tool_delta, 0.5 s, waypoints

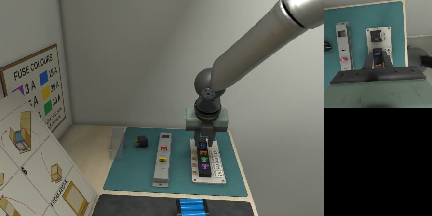R 126 417 775, 4 92 40, 100 -1 -7, 28. Camera 464, 0 37 93, 100 -1 0

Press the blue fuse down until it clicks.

R508498495501453499500
